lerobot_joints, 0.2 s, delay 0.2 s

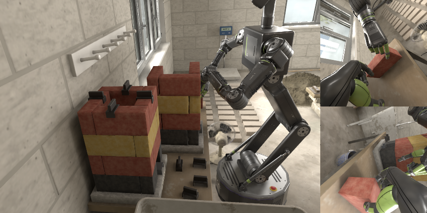R joints 15 70 -61 121 29 -16 -29, 366 -211 89, 60 -3 -80, 8 100 2, 31, tips 16 16 124, 17 79 126, 6 45 63, -10 43 56, -22 42 51. L joints 47 19 -70 109 40 -63 -17, 410 -76 167, 38 1 -93, -3 100 0, 42, tips 15 -7 124, 15 -86 125, 6 -43 74, -10 -40 66, -21 -39 59. Torso joints 459. Base. Camera 659 1380 813, 0 -90 -44, -100 4 -7
{"right_j1.pos": 15.5, "right_j2.pos": 70.2, "right_j3.pos": -60.6, "right_j4.pos": 121.2, "right_j5.pos": 28.9, "right_j6.pos": -16.4, "right_j7.pos": -28.6, "right_grip.pos": 33, "right_thumb_x.pos": 16.2, "right_thumb_y.pos": 15.6, "right_thumb_z.pos": 124.4, "right_index_x.pos": 16.9, "right_index_y.pos": 79.0, "right_index_z.pos": 125.6, "right_middle_x.pos": 6.2, "right_middle_y.pos": 45.1, "right_middle_z.pos": 62.5, "right_ring_x.pos": -10.3, "right_ring_y.pos": 43.0, "right_ring_z.pos": 55.7, "right_little_x.pos": -21.8, "right_little_y.pos": 41.7, "right_little_z.pos": 50.9, "left_j1.pos": 46.8, "left_j2.pos": 19.0, "left_j3.pos": -70.0, "left_j4.pos": 108.9, "left_j5.pos": 39.8, "left_j6.pos": -63.5, "left_j7.pos": -16.9, "left_grip.pos": 44, "left_thumb_x.pos": 15.0, "left_thumb_y.pos": -7.3, "left_thumb_z.pos": 124.3, "left_index_x.pos": 14.8, "left_index_y.pos": -86.1, "left_index_z.pos": 125.2, "left_middle_x.pos": 6.5, "left_middle_y.pos": -43.4, "left_middle_z.pos": 74.3, "left_ring_x.pos": -9.6, "left_ring_y.pos": -40.2, "left_ring_z.pos": 65.7, "left_little_x.pos": -21.4, "left_little_y.pos": -38.8, "left_little_z.pos": 59.5, "t1.pos": 459.5, "forward.pos": 0.0, "left.pos": 0.0, "turn_left.pos": 0.0}

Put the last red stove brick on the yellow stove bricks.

{"right_j1.pos": 15.3, "right_j2.pos": 70.4, "right_j3.pos": -60.1, "right_j4.pos": 121.1, "right_j5.pos": 28.6, "right_j6.pos": -16.4, "right_j7.pos": -28.3, "right_grip.pos": 17, "right_thumb_x.pos": 18.0, "right_thumb_y.pos": 46.3, "right_thumb_z.pos": 116.4, "right_index_x.pos": 18.7, "right_index_y.pos": 47.6, "right_index_z.pos": 117.3, "right_middle_x.pos": 6.3, "right_middle_y.pos": 44.3, "right_middle_z.pos": 63.0, "right_ring_x.pos": -10.1, "right_ring_y.pos": 42.5, "right_ring_z.pos": 55.7, "right_little_x.pos": -21.4, "right_little_y.pos": 41.6, "right_little_z.pos": 50.9, "left_j1.pos": 51.9, "left_j2.pos": 3.3, "left_j3.pos": -72.8, "left_j4.pos": 89.0, "left_j5.pos": 40.8, "left_j6.pos": -57.4, "left_j7.pos": -25.4, "left_grip.pos": 44, "left_thumb_x.pos": 15.0, "left_thumb_y.pos": -6.9, "left_thumb_z.pos": 124.3, "left_index_x.pos": 14.7, "left_index_y.pos": -86.5, "left_index_z.pos": 125.2, "left_middle_x.pos": 6.5, "left_middle_y.pos": -43.4, "left_middle_z.pos": 74.4, "left_ring_x.pos": -9.6, "left_ring_y.pos": -40.2, "left_ring_z.pos": 65.3, "left_little_x.pos": -21.3, "left_little_y.pos": -38.7, "left_little_z.pos": 59.5, "t1.pos": 459.6, "forward.pos": 0.0, "left.pos": -0.1, "turn_left.pos": 0.0}
